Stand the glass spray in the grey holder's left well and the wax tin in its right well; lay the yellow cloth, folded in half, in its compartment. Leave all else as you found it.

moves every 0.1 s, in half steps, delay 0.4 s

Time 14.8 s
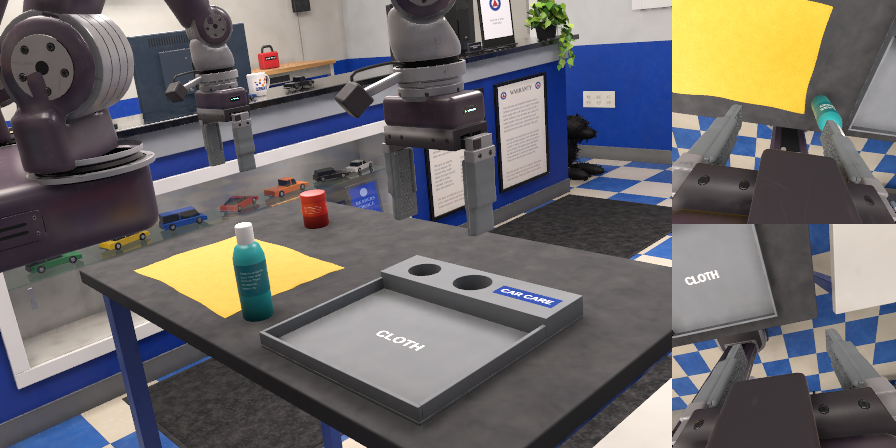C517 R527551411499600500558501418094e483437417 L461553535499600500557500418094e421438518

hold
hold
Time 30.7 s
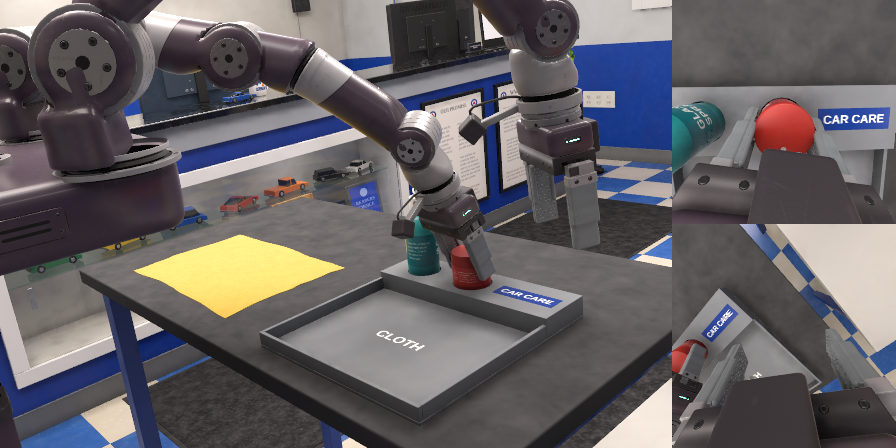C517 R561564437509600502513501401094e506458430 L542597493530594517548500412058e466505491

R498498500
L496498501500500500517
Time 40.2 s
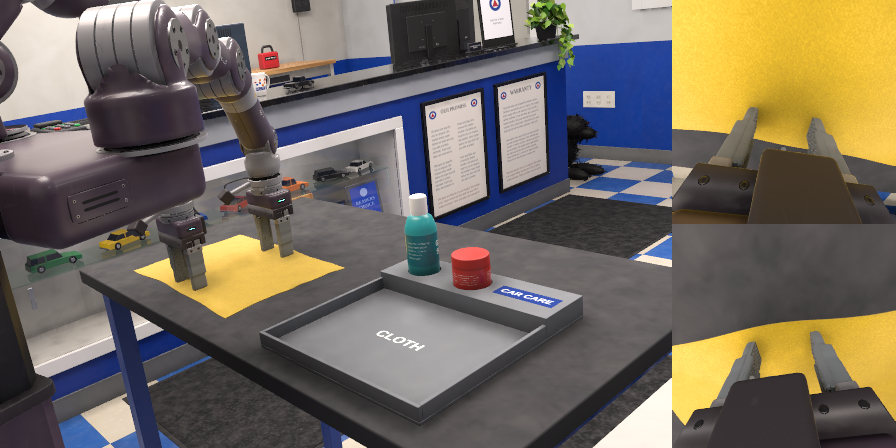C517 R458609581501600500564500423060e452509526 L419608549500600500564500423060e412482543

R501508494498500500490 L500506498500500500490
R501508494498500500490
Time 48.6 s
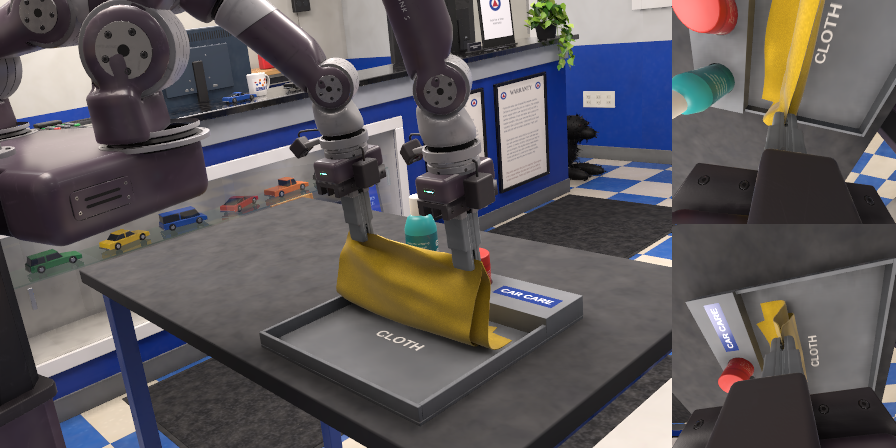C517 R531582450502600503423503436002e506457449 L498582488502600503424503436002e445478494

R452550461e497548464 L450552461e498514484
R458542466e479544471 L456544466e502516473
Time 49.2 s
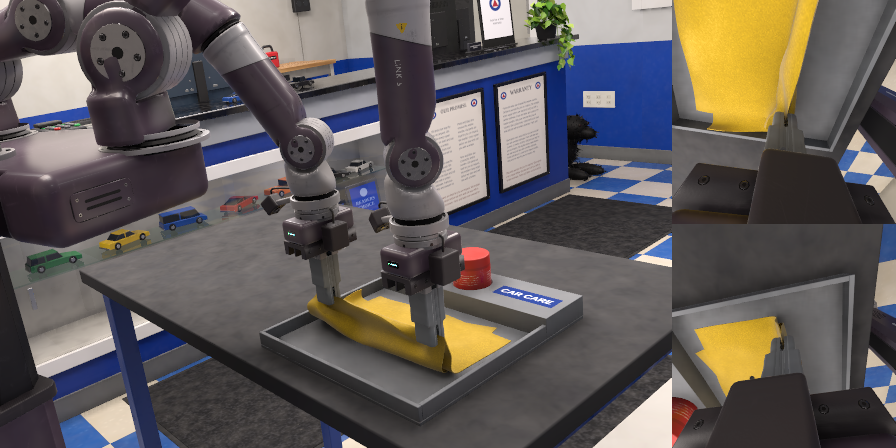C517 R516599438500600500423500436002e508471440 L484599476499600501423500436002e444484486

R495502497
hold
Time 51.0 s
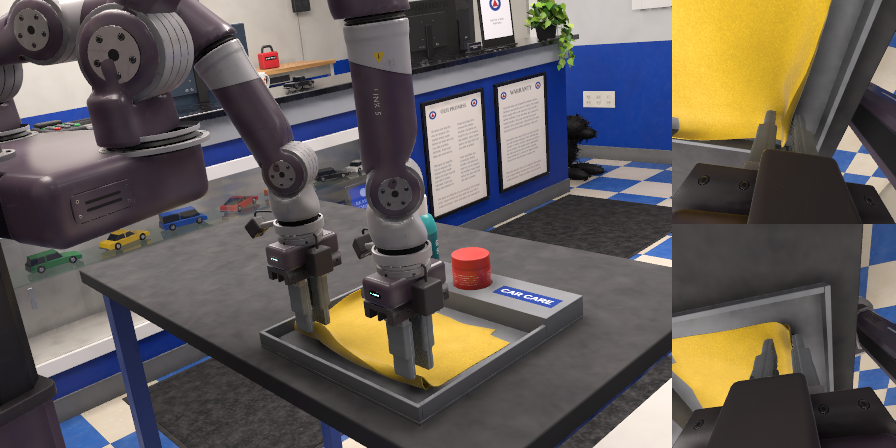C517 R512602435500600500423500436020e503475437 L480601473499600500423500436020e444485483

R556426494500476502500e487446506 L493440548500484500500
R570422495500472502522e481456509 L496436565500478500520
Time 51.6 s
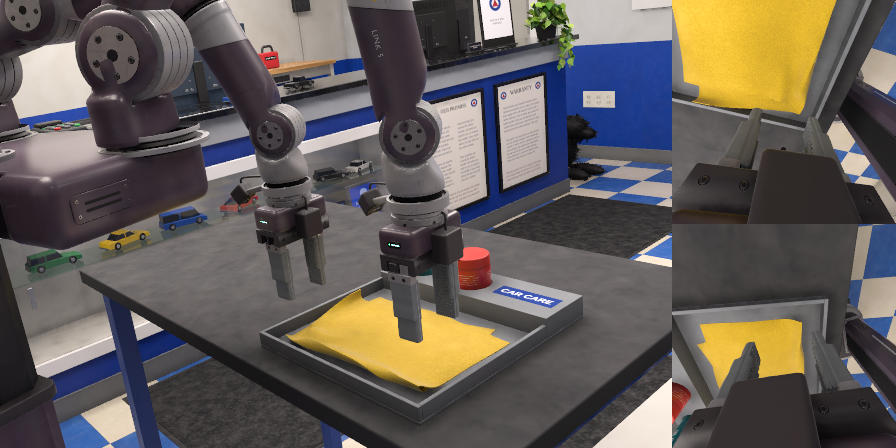C517 R523583432500600500435500424084e499460437 L478586481500600500431500427071e441469489

R516482498 L495460547500482502500e486472530
R504492499 L497472531500488502500e491482520
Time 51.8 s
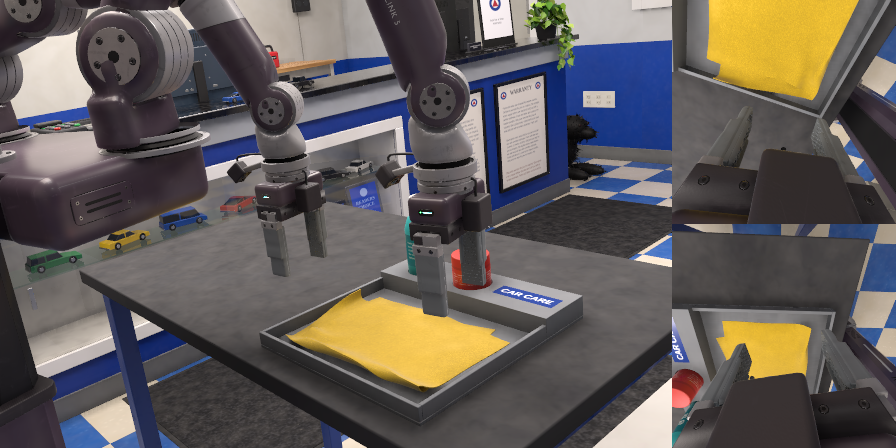C517 R532573432500600500445500416093e499455438 L478577491499600500441500420087e439464494

L498484516e495492509
Le498498502
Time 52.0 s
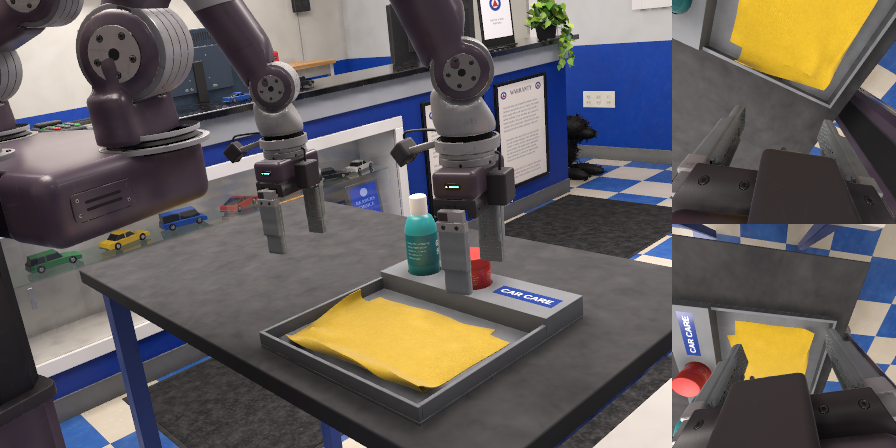C517 R536570432499600500450500414093e499454438 L477572497499600500447499415094e437459499

hold
hold
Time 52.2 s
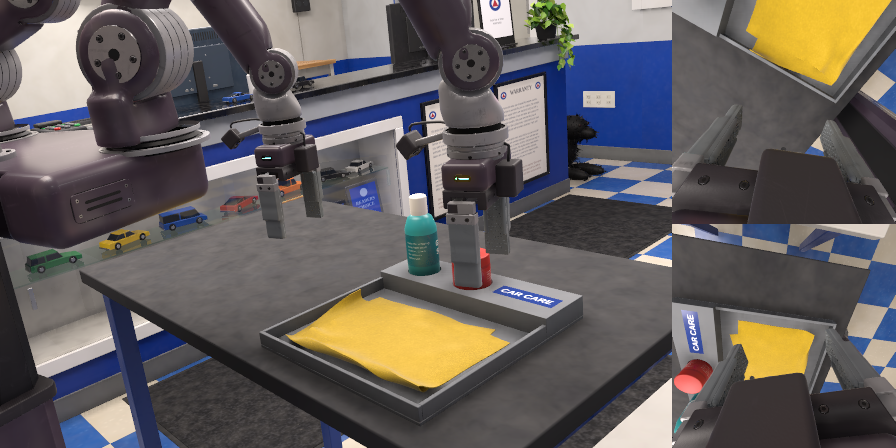C517 R536570432499600500450500414093e499453438 L477570499499600499450499414094e436457501

hold
hold
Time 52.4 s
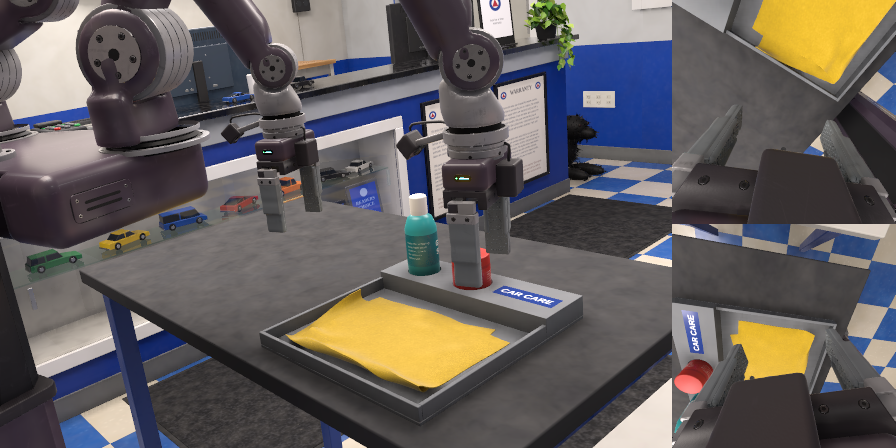C517 R536570432499600500449500414093e499454438 L477569500499600500450499413094e436456502

hold
hold
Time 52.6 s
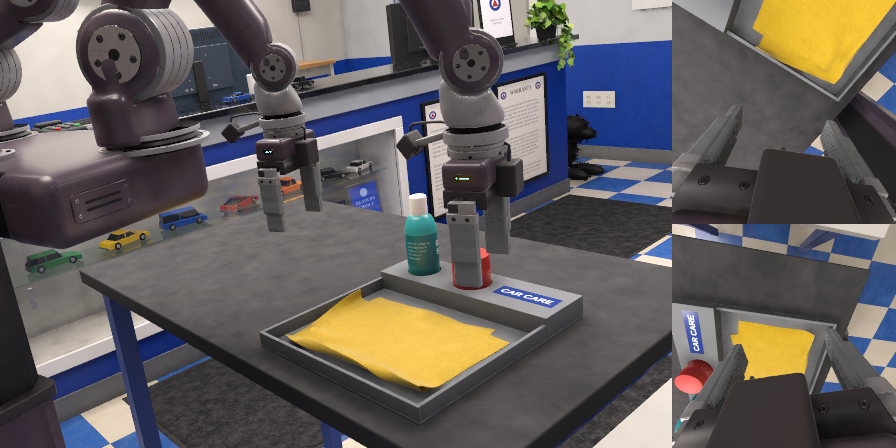C517 R536570432499600500449500414093e499454438 L477569500499600500450499413094e436456502

hold
hold
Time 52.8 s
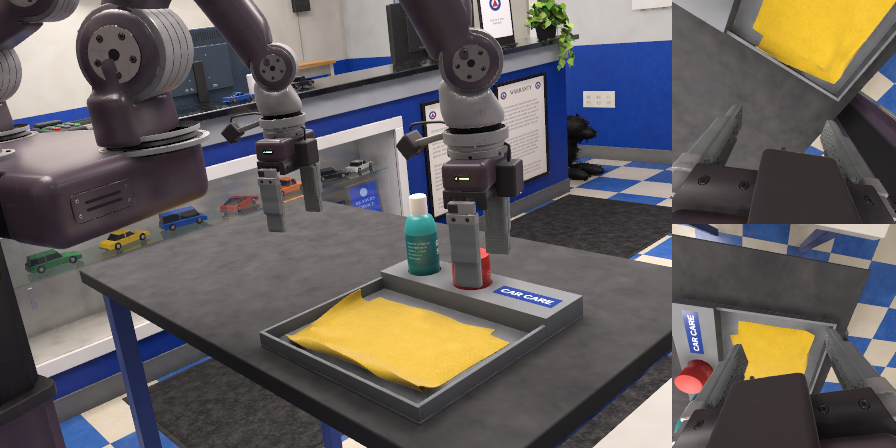C517 R536570432499600500449500414093e499454438 L477569500499600500450499413094e436456502

hold
hold
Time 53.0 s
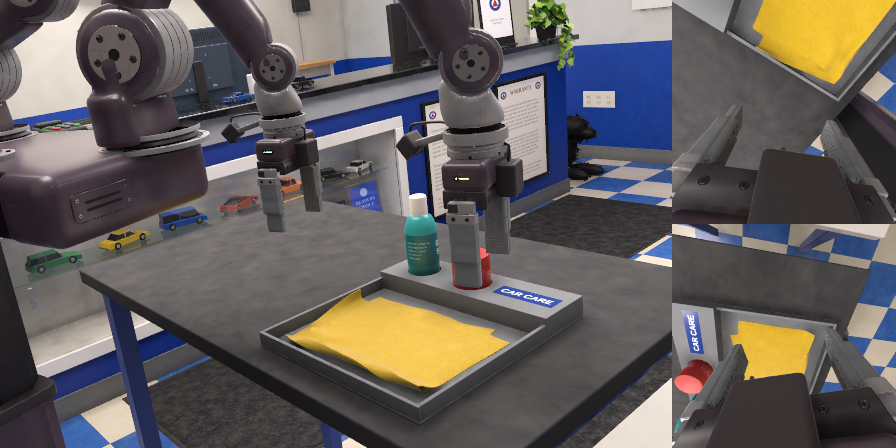C517 R536570432499600500449500414093e499454438 L477569500499600500450499413094e436456502

hold
hold
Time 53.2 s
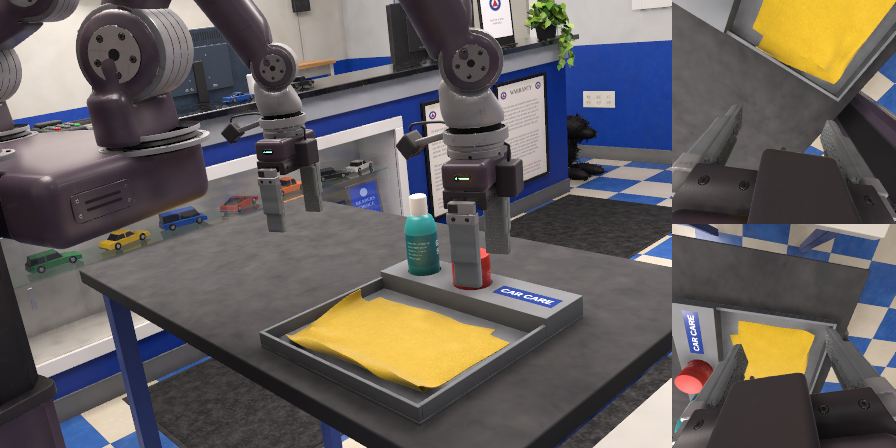C517 R536570432499600500449500414093e499454438 L477569500499600500450499413094e436456502

done
